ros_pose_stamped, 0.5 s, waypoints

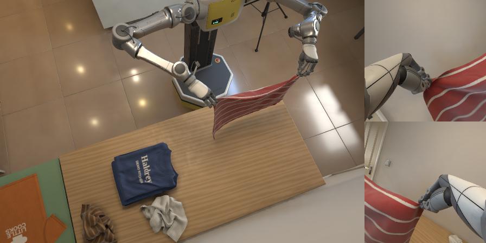R 623 -322 1237, 49 38 -79, 82 11 56, 0, tips 18 45 135, 27 53 135, 7 52 136, -11 51 132. L 664 157 1237, 46 -38 -81, -79 25 -56, 0, tips 18 -45 133, 27 -51 135, 5 -54 136, -11 -52 132. Base. Camera 1038 -688 2459, -30 14 -94, 41 91 0
right_pose: {position: {x: 0.6226, y: -0.3224, z: 1.2374}, orientation: {x: 0.589, y: 0.739, z: 0.317, w: 0.079}}
right_gripper: {position: 0.0000}
right_thumb: {thumb_x: 0.0175, thumb_y: 0.0449, thumb_z: 0.1350}
right_index: {index_x: 0.0272, index_y: 0.0528, index_z: 0.1353}
right_middle: {middle_x: 0.0071, middle_y: 0.0523, middle_z: 0.1357}
right_ring: {ring_x: -0.0113, ring_y: 0.0514, ring_z: 0.1315}
left_pose: {position: {x: 0.6636, y: 0.1570, z: 1.2370}, orientation: {x: -0.535, y: 0.785, z: -0.300, w: 0.086}}
left_gripper: {position: 0.0000}
left_thumb: {thumb_x: 0.0178, thumb_y: -0.0453, thumb_z: 0.1327}
left_index: {index_x: 0.0266, index_y: -0.0508, index_z: 0.1346}
left_middle: {middle_x: 0.0054, middle_y: -0.0538, middle_z: 0.1359}
left_ring: {ring_x: -0.0114, ring_y: -0.0515, ring_z: 0.1316}
base: {forward: 0.0000, left: 0.0000, turn_left: 0.000}

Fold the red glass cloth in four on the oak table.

right_pose: {position: {x: 0.6226, y: -0.3225, z: 1.2375}, orientation: {x: 0.588, y: 0.739, z: 0.317, w: 0.080}}
right_thumb: {thumb_x: 0.0203, thumb_y: 0.0686, thumb_z: 0.1252}
right_index: {index_x: 0.0218, index_y: 0.0402, index_z: 0.1301}
right_middle: {middle_x: 0.0060, middle_y: 0.0446, middle_z: 0.1319}
right_ring: {ring_x: -0.0113, ring_y: 0.0519, ring_z: 0.1315}
left_pose: {position: {x: 0.6636, y: 0.1572, z: 1.2371}, orientation: {x: -0.535, y: 0.785, z: -0.300, w: 0.086}}
left_thumb: {thumb_x: 0.0186, thumb_y: -0.0617, thumb_z: 0.1261}
left_index: {index_x: 0.0216, index_y: -0.0399, index_z: 0.1298}
left_middle: {middle_x: 0.0060, middle_y: -0.0476, middle_z: 0.1323}
left_ring: {ring_x: -0.0114, ring_y: -0.0522, ring_z: 0.1315}
base: {forward: -0.0002, left: 0.0001, turn_left: -0.001}
